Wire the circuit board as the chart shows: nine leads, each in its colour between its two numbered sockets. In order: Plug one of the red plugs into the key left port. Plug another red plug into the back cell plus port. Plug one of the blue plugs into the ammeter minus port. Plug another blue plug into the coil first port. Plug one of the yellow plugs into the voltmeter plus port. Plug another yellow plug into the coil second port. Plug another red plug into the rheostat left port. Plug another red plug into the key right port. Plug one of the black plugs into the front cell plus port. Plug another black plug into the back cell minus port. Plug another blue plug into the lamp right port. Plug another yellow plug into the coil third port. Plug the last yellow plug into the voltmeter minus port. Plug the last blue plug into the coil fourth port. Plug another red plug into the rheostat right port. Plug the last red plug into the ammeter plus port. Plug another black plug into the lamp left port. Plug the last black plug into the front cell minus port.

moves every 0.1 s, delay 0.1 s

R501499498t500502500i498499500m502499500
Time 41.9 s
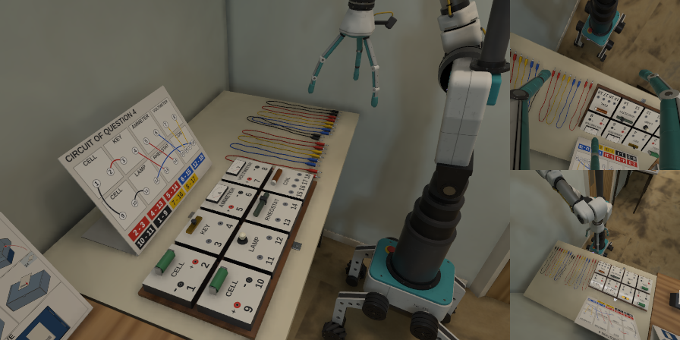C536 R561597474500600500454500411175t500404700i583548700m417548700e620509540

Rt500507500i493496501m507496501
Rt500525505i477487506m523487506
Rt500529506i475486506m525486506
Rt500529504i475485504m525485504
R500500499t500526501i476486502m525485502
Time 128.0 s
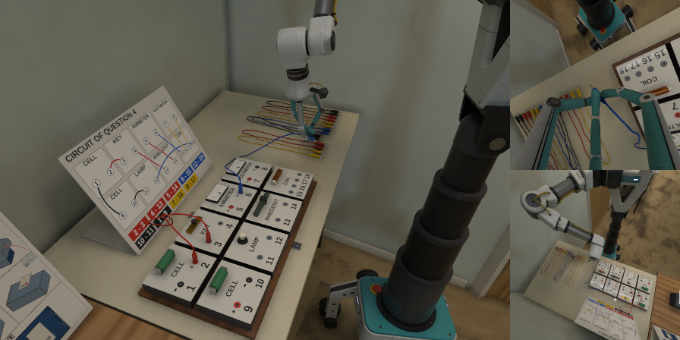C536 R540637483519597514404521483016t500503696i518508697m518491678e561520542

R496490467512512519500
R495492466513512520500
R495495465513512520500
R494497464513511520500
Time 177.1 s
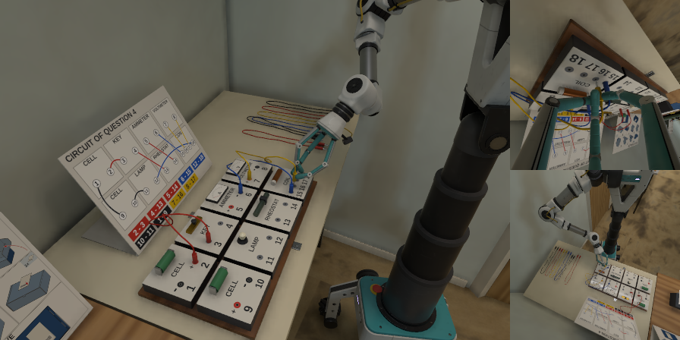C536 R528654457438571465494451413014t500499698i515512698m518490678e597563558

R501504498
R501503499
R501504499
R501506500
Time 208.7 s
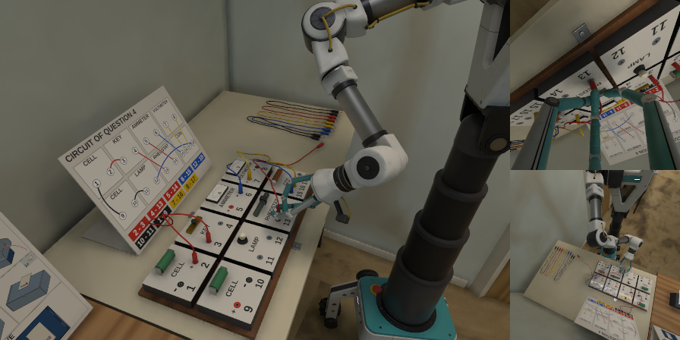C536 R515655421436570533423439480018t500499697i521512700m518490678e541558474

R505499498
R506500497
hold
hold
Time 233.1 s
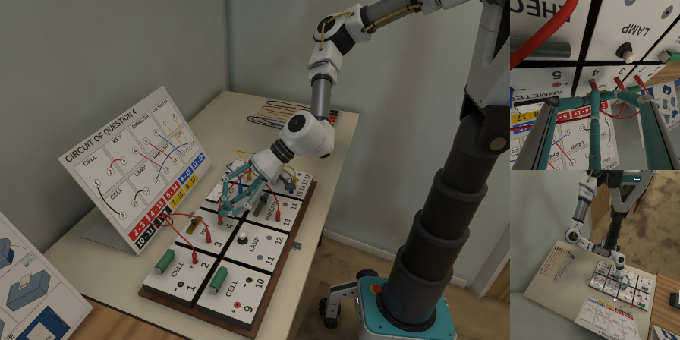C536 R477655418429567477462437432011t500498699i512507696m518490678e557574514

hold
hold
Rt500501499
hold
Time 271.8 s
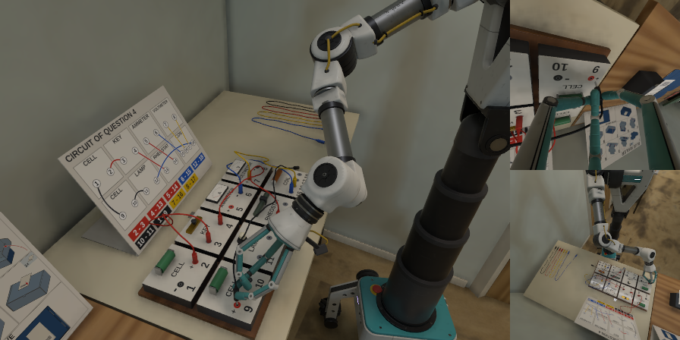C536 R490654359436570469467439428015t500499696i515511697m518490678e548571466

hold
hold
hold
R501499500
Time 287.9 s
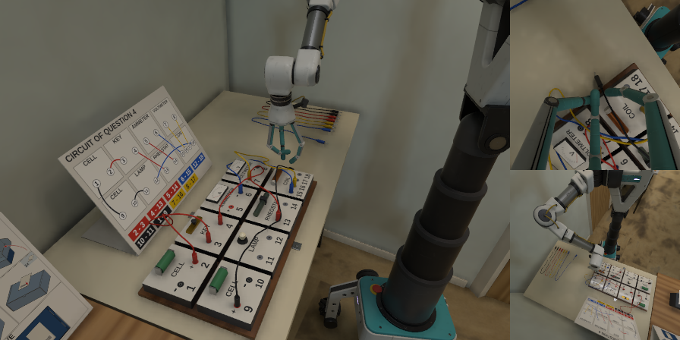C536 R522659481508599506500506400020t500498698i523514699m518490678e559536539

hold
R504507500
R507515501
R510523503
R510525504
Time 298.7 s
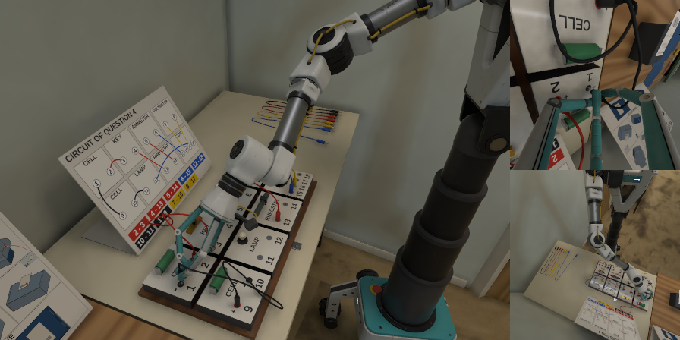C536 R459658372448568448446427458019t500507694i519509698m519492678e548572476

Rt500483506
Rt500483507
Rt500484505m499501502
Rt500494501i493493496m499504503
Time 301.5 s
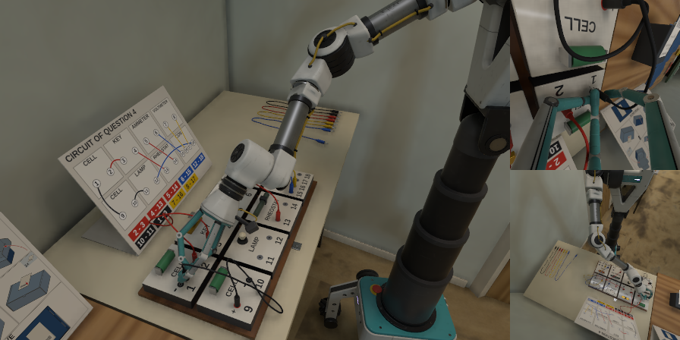C536 R459660372448568448446427458018t500498698i520513697m518489679e548573475

hold
hold
hold
hold
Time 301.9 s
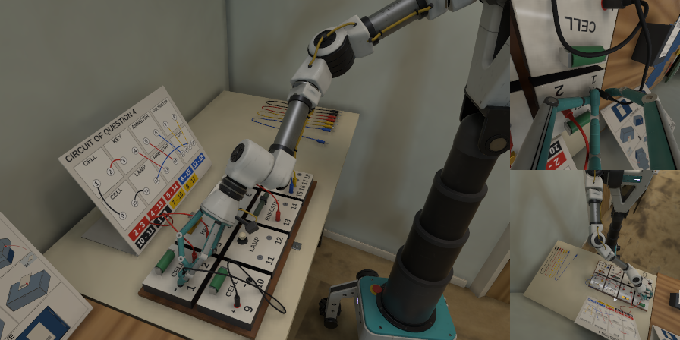C536 R459660372448568448446427458020t500498698i523514700m518489679e548573475

hold
hold
hold
hold
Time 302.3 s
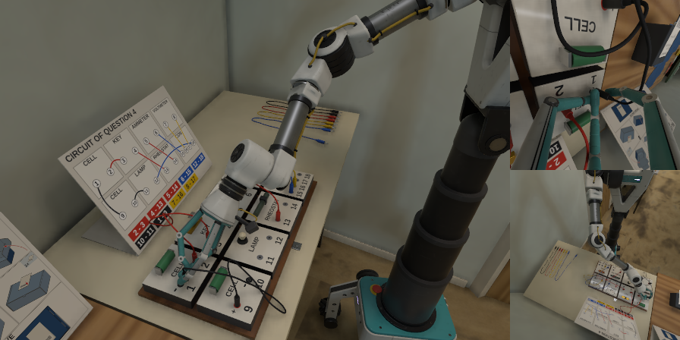C536 R459660372448568448446427458020t500498698i523514700m518489679e548573475

hold
R502499499501500500500
R504497498507500503500e496492495
R507495497513500506500e493487490
R509492496519500509500e492483484
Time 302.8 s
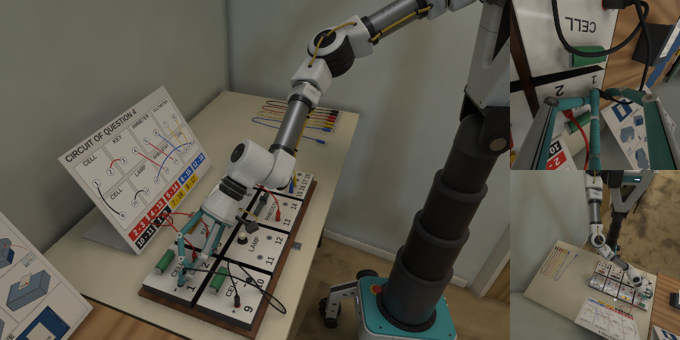C536 R459660372447569451447428456020t500498698i523514700m518489679e548572474

R509491496522500510500
R509491495524500510500
R508492495524500510500
R507493494524500510500e501493466
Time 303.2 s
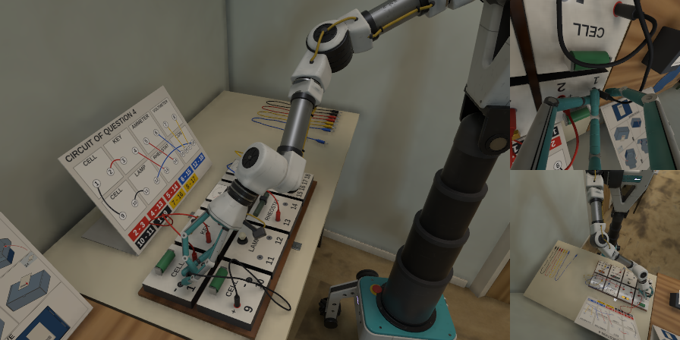C536 R461658372440573467454435440020t500498698i523514700m518489679e545566467

R505493495523500510500e505501466
R504494495521501510500e510509468
R504495496518501508500e512512471
R503496497513501506500e511511479
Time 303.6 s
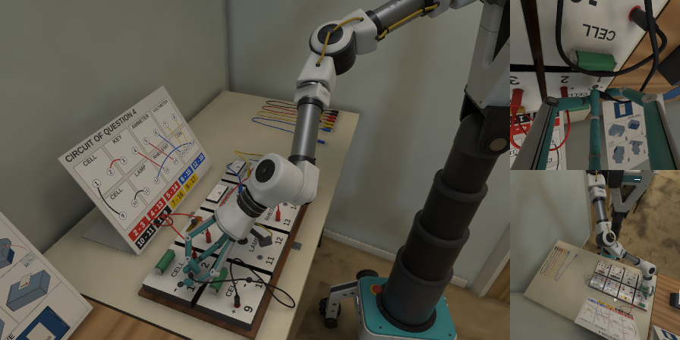C536 R462656372432572485461447425020t500498698i523514700m518489679e547567458

R502498498
hold
R501499499
R501499499
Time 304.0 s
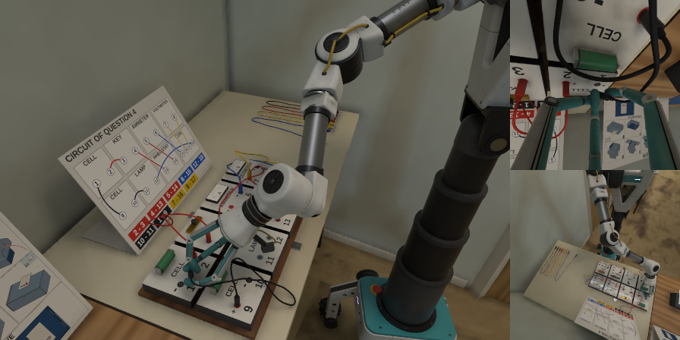C536 R462655372429570491462452421020t500498698i523514700m518489679e549569455

hold
R501500501497500498500
R499501503491500494500
R498502506485501490500
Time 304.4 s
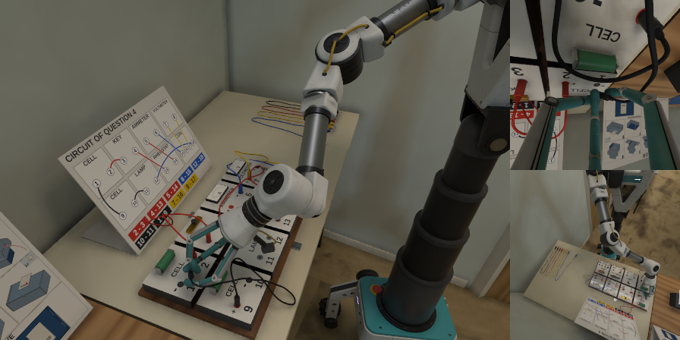C536 R462656372431571490461451422020t500498698i523514700m518489679e549569456

R497503508482501487500
R498503508480502487500
R498504508480501487500
R499504507480501487500
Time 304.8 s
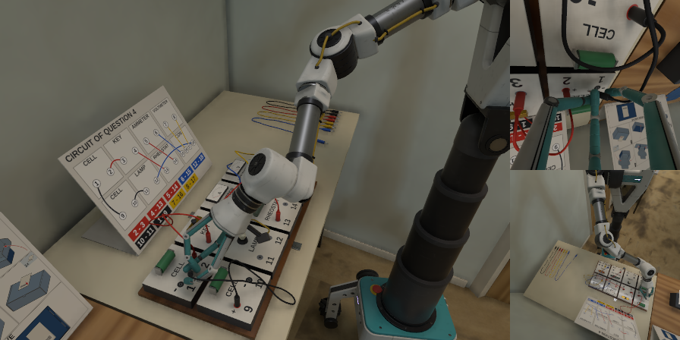C536 R462658373441577475452442434020t500498698i523514700m518489679e547570466

R498504507480501486500
R498504506480501486500e498499522
R498504506480501486500e498498519
R499504506480502487500e497497517
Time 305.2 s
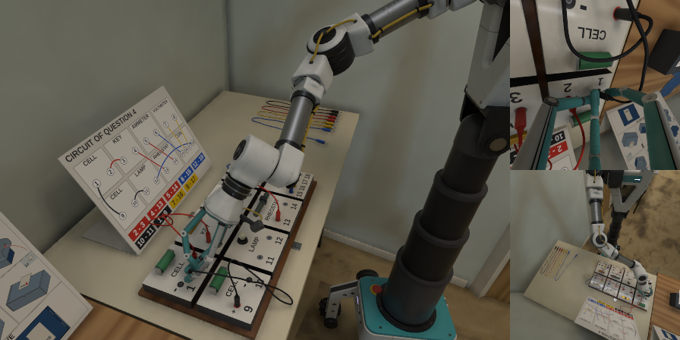C536 R462660375452578459442437448020t500498698i523514700m518489679e547571474

R499505505480502487500e498497514
R500504504484501489500e498496509
R500502502490501493500e498497504
R501500501495500497500
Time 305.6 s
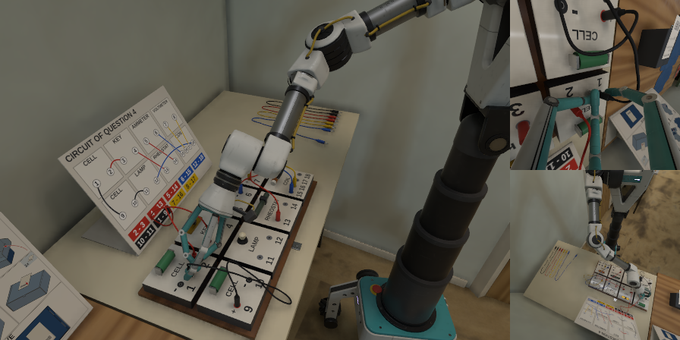C536 R462661375461574445434436461020t500498698i523514700m518489679e547570478

hold
hold
hold
hold
hold
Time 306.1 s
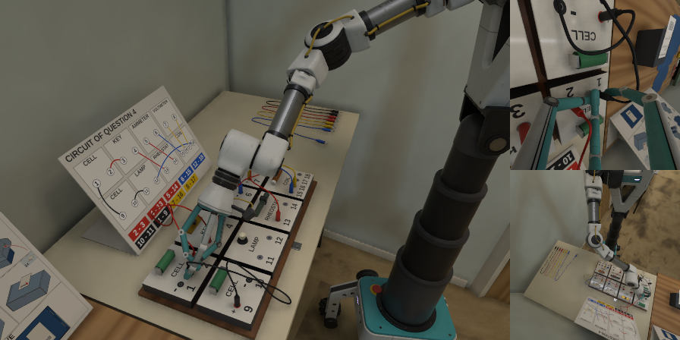C536 R462661375461573444433436462020t500498698i523514700m518489679e546570479

hold
R502499498
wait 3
R505493499
R509486500
R515476503
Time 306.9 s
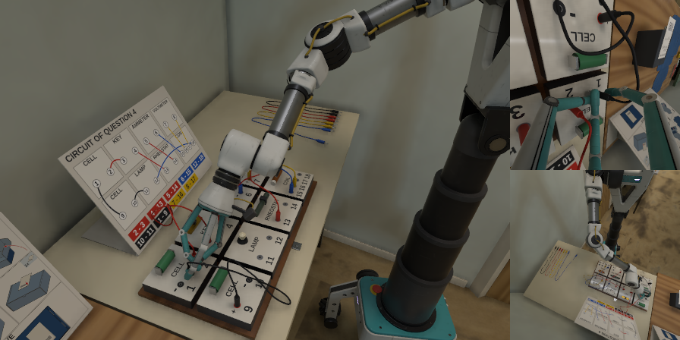C536 R463660375461573444433436462020t500498698i523514700m518489679e546570480

R519468506
R522464508
R522463509
R519469508
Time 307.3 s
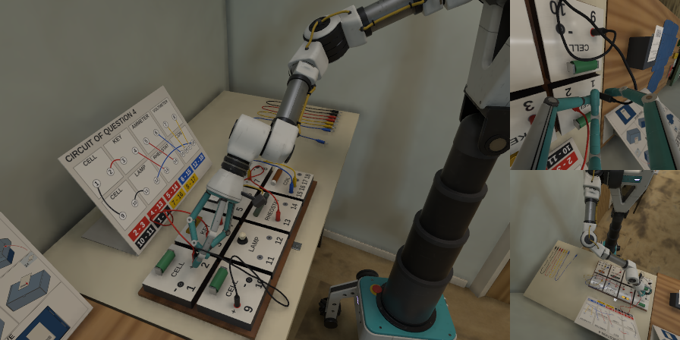C536 R469650378461573444433436462020t500498698i523514700m518489679e547568490

R515475507
R510485504
hold
hold
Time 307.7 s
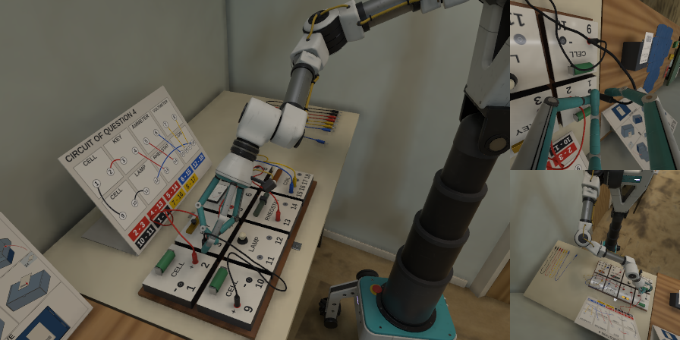C536 R473643380461573444433436462020t500498698i523514700m518489679e547566496

hold
hold
Ri489493499
Ri485491495
Rt500501500i485491495
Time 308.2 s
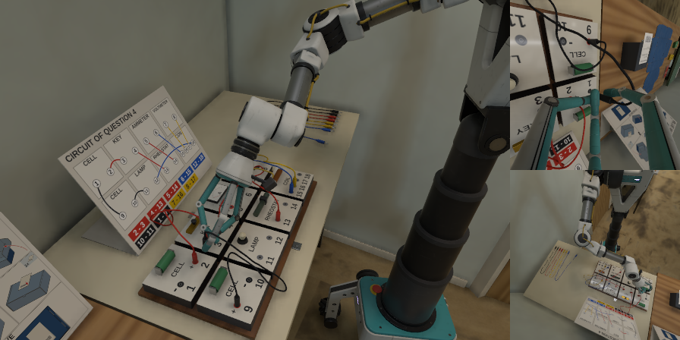C536 R473643380461573444433436462017t500497698i518510699m518489679e547566496

Rt500503500i485492495
Rt500505499i485492495
Rt500507498
Rt500509496
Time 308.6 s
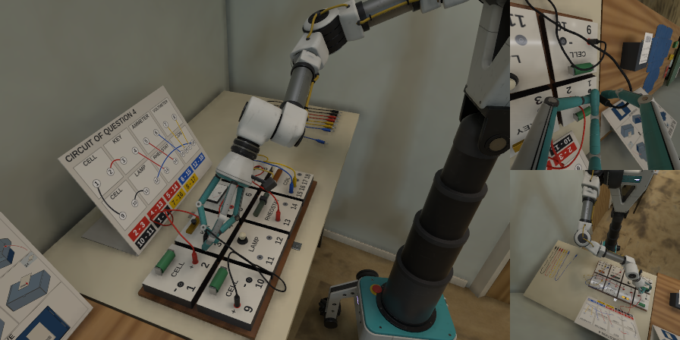C536 R473643380461573444433436462016t500497699i516510699m518489679e547566496

Rt500511495
hold
hold
R508498501498504495500e501499505
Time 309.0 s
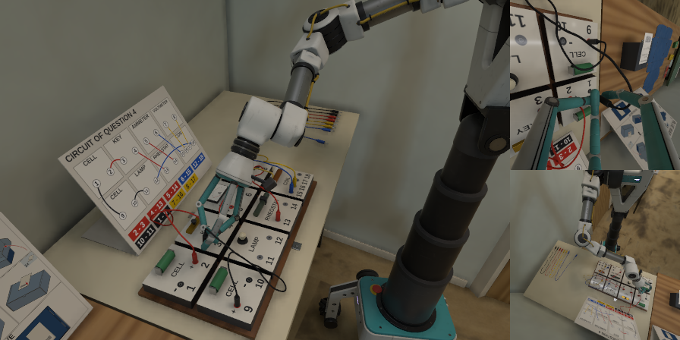C536 R473643380461573444433436462014t500500697i515511699m518489679e547566496

R515498504495509490500e504502510
R520497506493513486500
R521498506491515484500
R521498506491515483500
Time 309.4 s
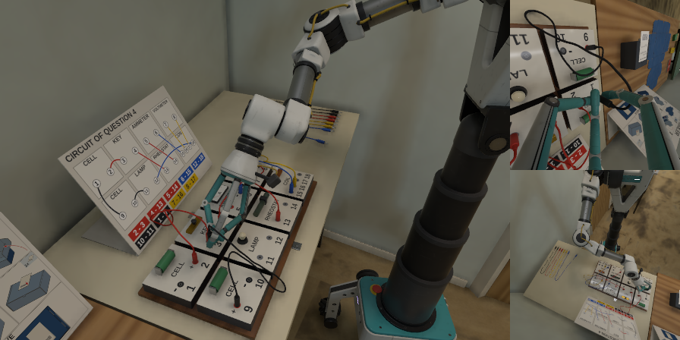C536 R478643381464574444422443474014t500500697i516511699m518490679e549568499

R519499505490515483500
R519499505491516482500
R517500505491516483500
R517500505491516482500
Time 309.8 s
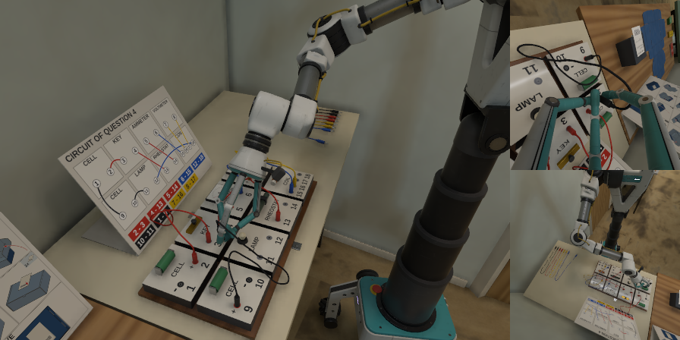C536 R484643383468575441410457495014t500500697i516511699m518490679e552572503

R516501505490516483500
R516501505490516483500
R516502504490515483500e512512511
R516503504491515482500
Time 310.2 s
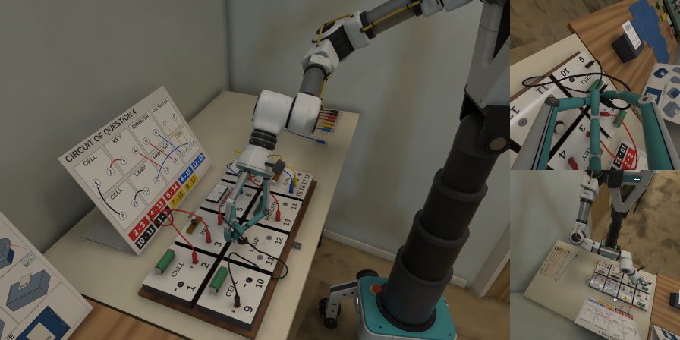C536 R489643385472574439404475515014t500500697i516511699m518490679e557577507

R516503504491515482500
R515503504491516483500
R515504505490516483500
R515505505490516483500
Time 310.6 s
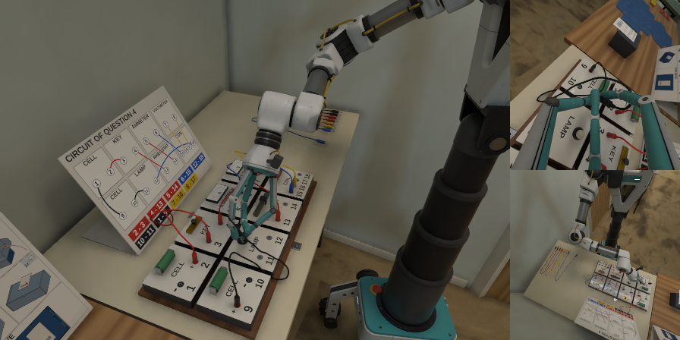C536 R494644386475572435406496533014t500500697i516511699m518490679e561582509

R515506505490516483500
R515507504491516483500
R515508504491516483500
R515509504491516483500
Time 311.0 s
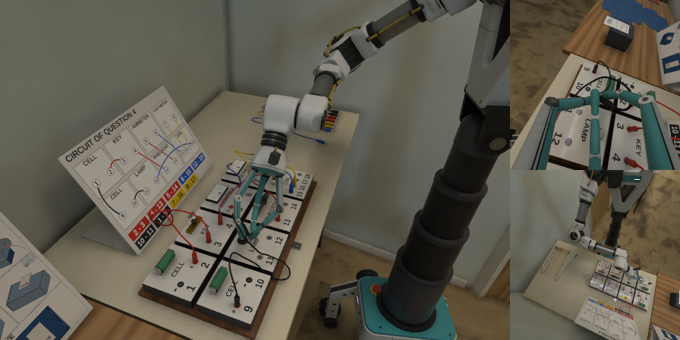C536 R498647388477569432414518548014t500500697i515511699m518490679e568588512

R515510504491516482500e519515507
R515512504490515482500
R515513504490515483500
R515516504490516483500
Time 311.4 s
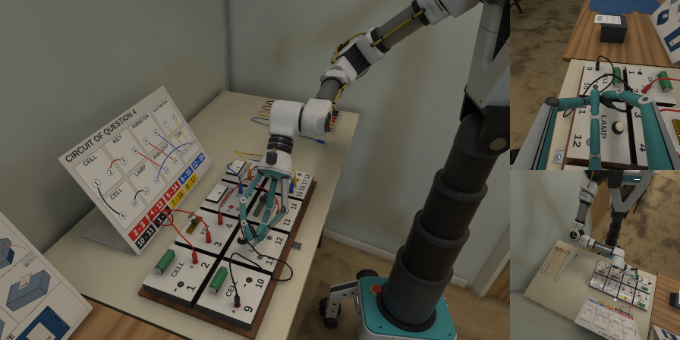C536 R503650389478566428429539558014t500500697i515511699m518490679e574593513

R514519504491515484500
R513525503493512487500
R510528502495508491500
R507528501
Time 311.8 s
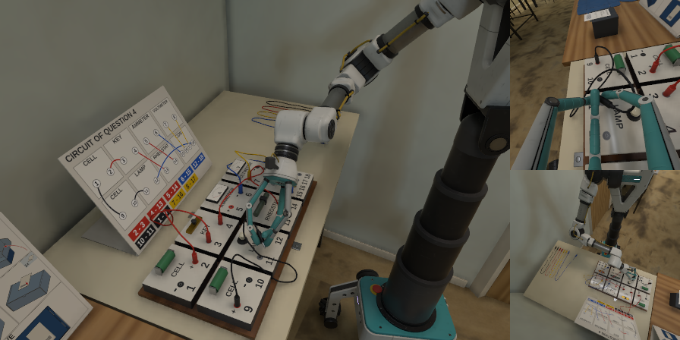C536 R507657390478563426445555563014t500500697i515511699m518490679e581598513

R503522500
R502514499
hold
hold
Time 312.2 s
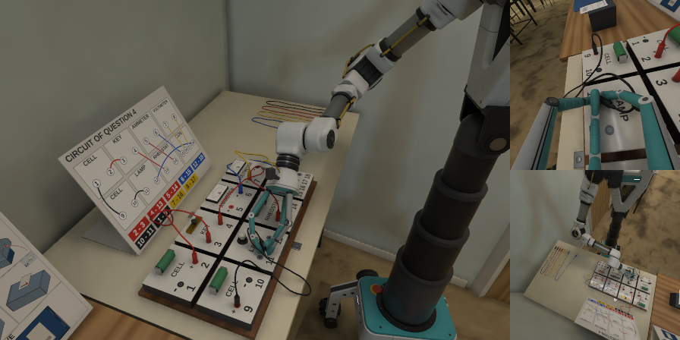C536 R508663390478563425447556563014t500500697i515511699m518490679e583600512

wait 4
R500499499
hold
hold
R500499499t500496502i509505500
Rt500494503
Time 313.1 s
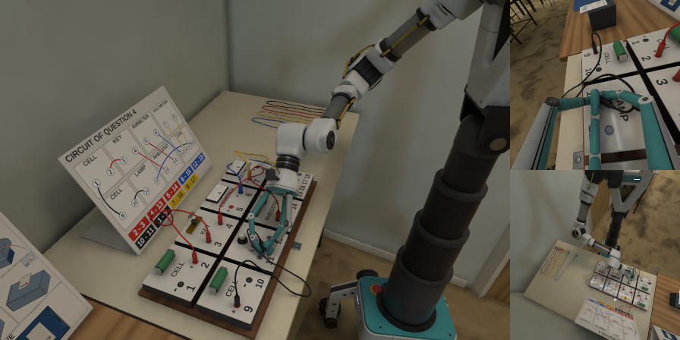C536 R508663390478563426447556563015t500500697i516512699m518490679e583600512

Rt500493503i508505499
Rt500499501i504502500
Rt500503499i500499501
Rt500504498i499498501
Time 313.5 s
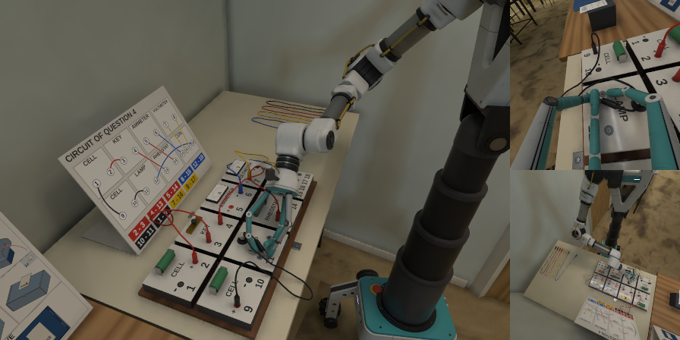C536 R507663390478563426447556563023t500496699i525516699m518489679e583600512

Ri498497501
hold
hold
hold
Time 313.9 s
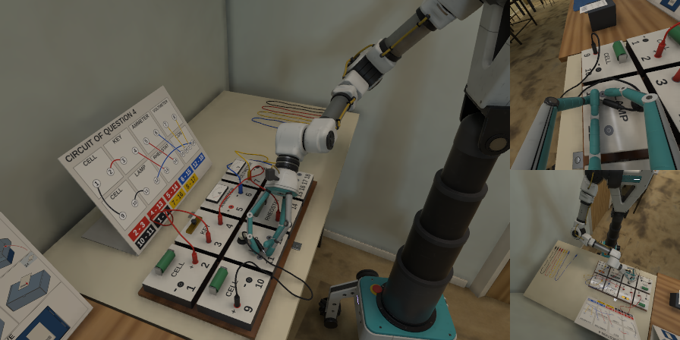C536 R507663390478563426447556563020t500498698i523513700m518489679e583600512

R500491501e496494505
R499484503501498500500
R496480505504492500500
R495482506506485500500
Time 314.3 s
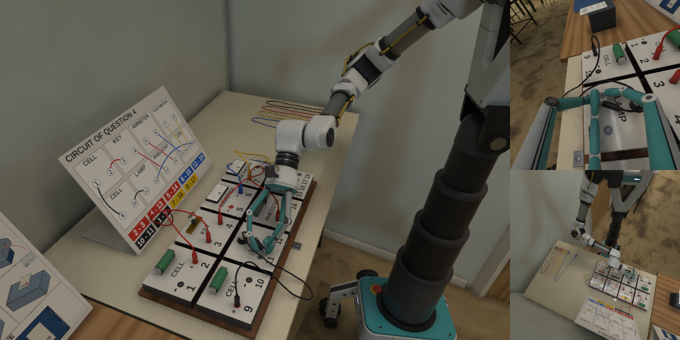C536 R507660391479564426446556563020t500498698i523513700m518489679e581597514

R493486506508479499500
R492489507509476499500
R492491506509475499500
R492493506509475499500
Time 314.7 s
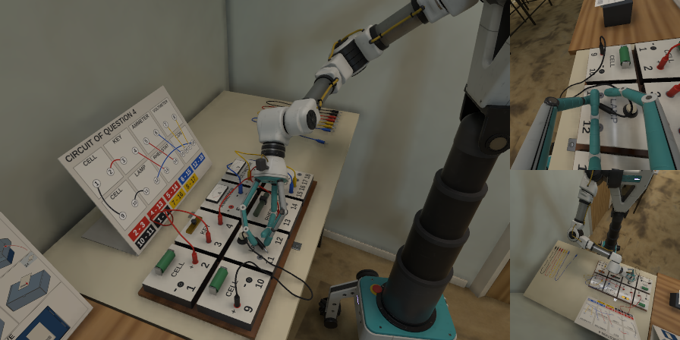C536 R505657394496570429432551553020t500498698i523513700m518489679e567586513

R492495506509475499500
R492496506510475499500
R492498506510475499500
R492501506510476499500
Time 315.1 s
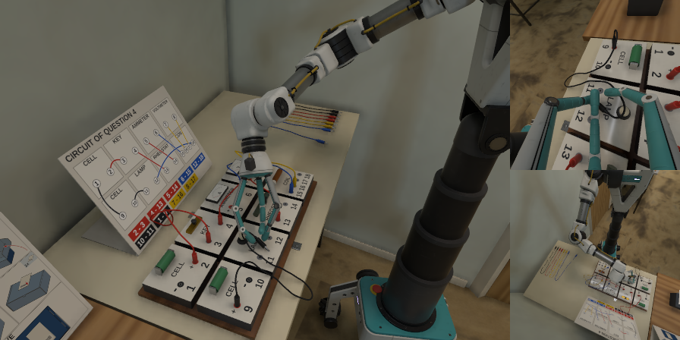C536 R504657397515577438420547538020t500498698i523513700m518489679e557579504

R493506504509477499500
R495511503507480499500
R498514501505486500500
R500515500
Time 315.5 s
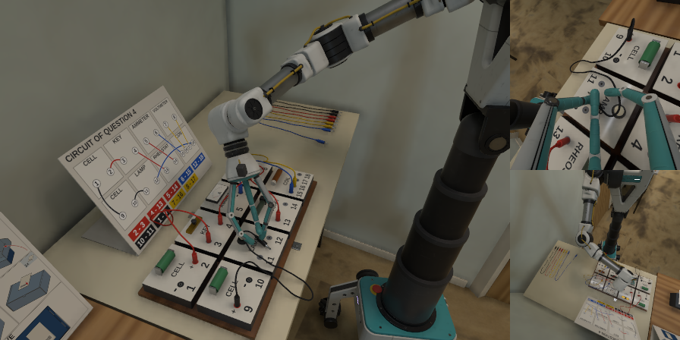C536 R503660399529581449414545522020t500498698i523513700m518489679e550574491

R502511500
hold
Rt500501501
Rt500503501
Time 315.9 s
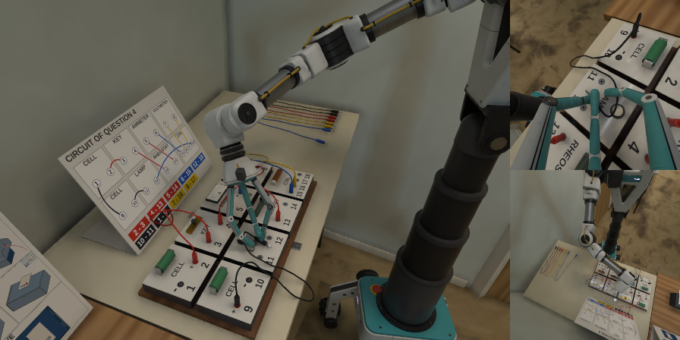C536 R502661399530581450413545520020t500497697i522513700m518489679e550574489

Rt500504501
Rt500505501
R503506499t500506500
R502502499
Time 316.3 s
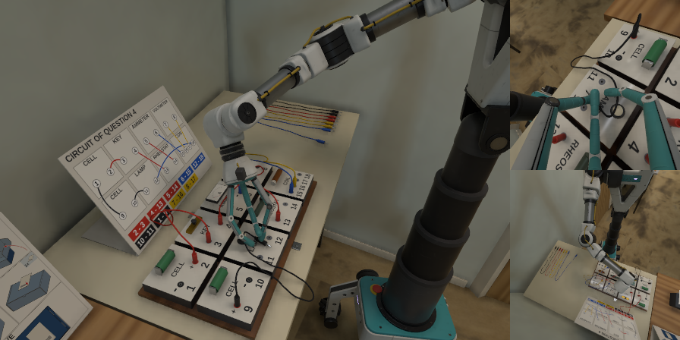C536 R502660399530581450413545520019t500499699i522513700m518489679e550574489

R502499500t500505499
R502495502
R501493504499497500500t500504499
R499494507496490499500t500504499
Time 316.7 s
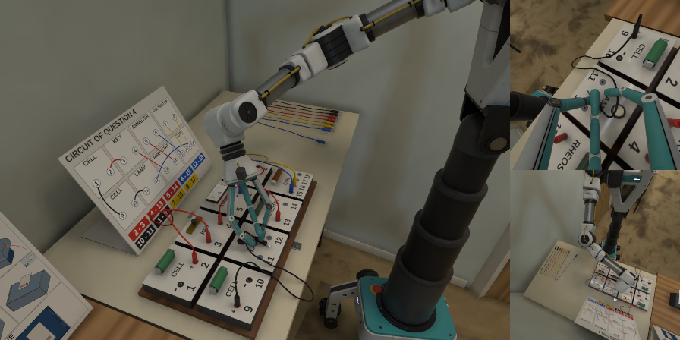C536 R503660400531582451413545520020t500502698i522513700m518490679e550574490

R497496509493483498500
R496498510491478498500
R498498508492480498500
hold
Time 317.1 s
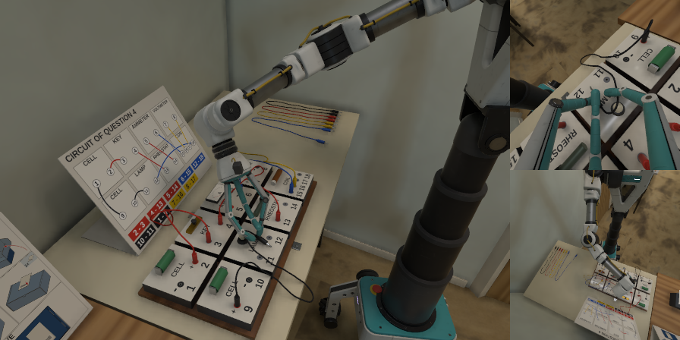C536 R502659403542577451412547499020t500503698i522513700m518490679e548572481

hold
hold
R501499500
hold
